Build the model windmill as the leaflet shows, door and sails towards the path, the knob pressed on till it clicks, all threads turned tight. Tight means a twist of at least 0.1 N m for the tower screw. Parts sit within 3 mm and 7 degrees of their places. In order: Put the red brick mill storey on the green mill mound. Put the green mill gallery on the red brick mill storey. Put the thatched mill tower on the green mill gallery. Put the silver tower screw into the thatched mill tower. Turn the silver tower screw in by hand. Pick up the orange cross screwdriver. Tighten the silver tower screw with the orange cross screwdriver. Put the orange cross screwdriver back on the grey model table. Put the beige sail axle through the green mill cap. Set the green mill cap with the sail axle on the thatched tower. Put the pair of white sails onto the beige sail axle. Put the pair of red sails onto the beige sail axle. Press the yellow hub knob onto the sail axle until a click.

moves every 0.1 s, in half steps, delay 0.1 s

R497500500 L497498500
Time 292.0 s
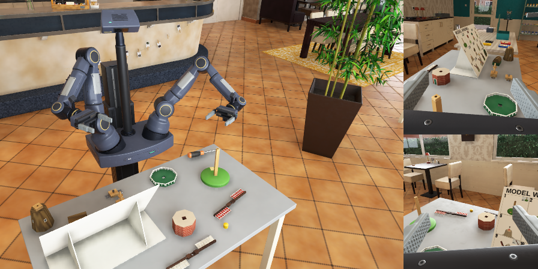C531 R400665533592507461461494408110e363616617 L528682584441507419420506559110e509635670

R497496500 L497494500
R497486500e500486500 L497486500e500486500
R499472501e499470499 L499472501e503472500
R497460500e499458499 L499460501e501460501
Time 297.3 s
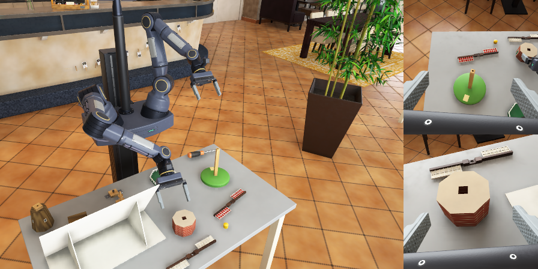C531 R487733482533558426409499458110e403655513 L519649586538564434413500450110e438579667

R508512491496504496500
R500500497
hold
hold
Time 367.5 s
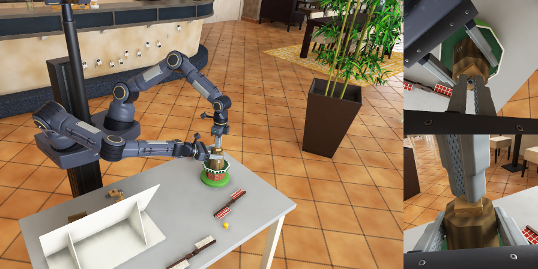C531 R535713558593526526527500404062e417674503 L532702556500600501552499585009e476611603

L496498499500604500500
L496498499500604500500
L496498499500606500500
L496498499500608500500e514520520
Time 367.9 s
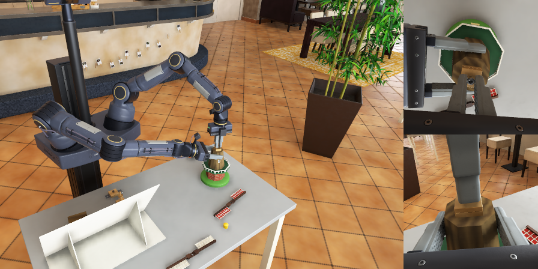C531 R535713558593526526527500404062e417674503 L532702556500600501597500524009e478614606

L496498499500606500500
L496498499500606500500
L496498499500606500500
L496498499499604501500
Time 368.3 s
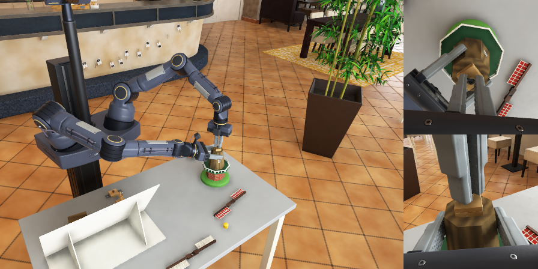C531 R535713558593526526527500404062e417674503 L532702556500600501585500447009e481617610

L496498499499604501500
L496498499500604500500
L496498499500604500500
L496498499500598500500
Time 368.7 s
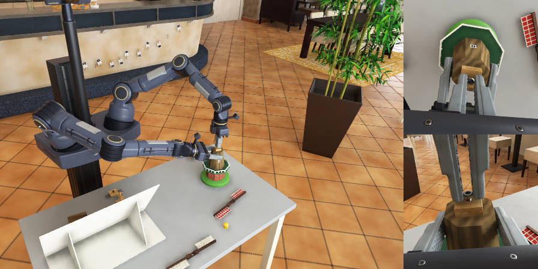C531 R535713558593526526527500404062e417674503 L531702556500600501523501403009e482619613

L496498499500564500500
Le506512506
hold
hold
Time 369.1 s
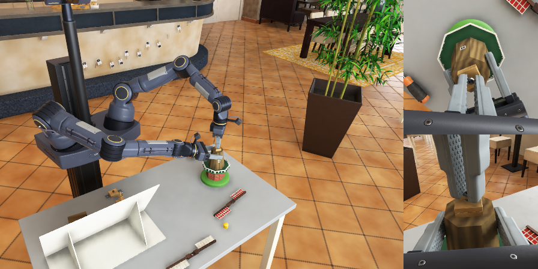C531 R535713558593526526527500404062e417674503 L531702556500600501476501403009e483621614

L496498499499498501510
hold
hold
hold
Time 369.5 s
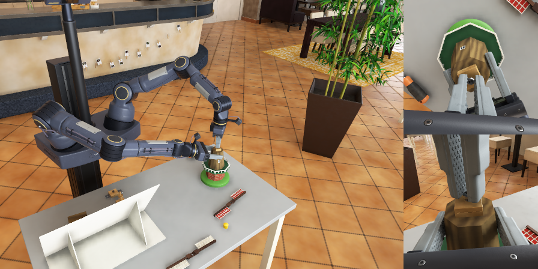C531 R535713558593526526527500404062e417674503 L531702556500600501477501403009e483622615

hold
hold
L499498501500492500500
L497498500500454500500
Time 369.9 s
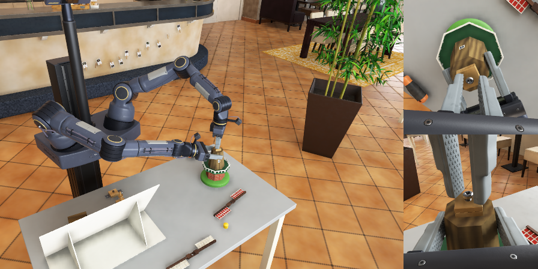C531 R535713558593526526527500404062e417674503 L531702556499600500478500403019e483622615

L497496500501412499500
L497496500501394499500
L497496497500388500500
L497498500500388500500
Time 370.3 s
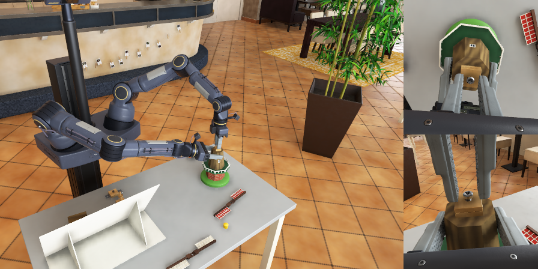C531 R535713558593526526527500404062e417674503 L531702556500600501540501408019e482619613

L497498500500388500500
L497498500500390500500
L497498500500388500500e494494486
L499498499500390500500
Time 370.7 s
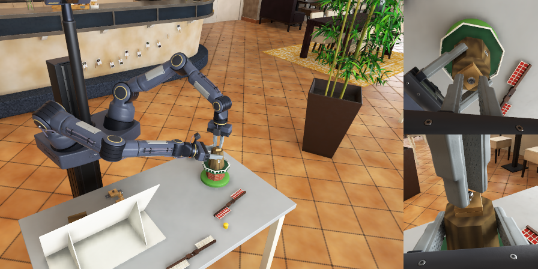C531 R535713558593526526527500404062e417674503 L531702556499600500594501467019e480616609

L497498500500386500500
L499496499500388500500
L497498500500390500500
L497498500500390500500
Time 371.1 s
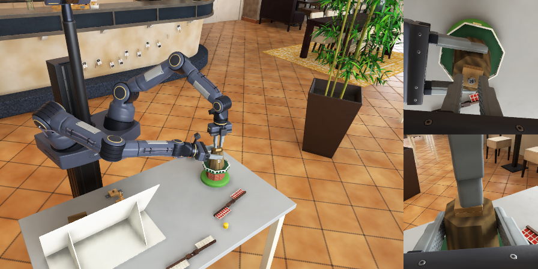C531 R535713558593526526527500404062e417674503 L532702556500600500588500548019e478613606

L497498500500390500500
L499498501500386500500e494494483
L499498501500390500500
L496498501500390500500
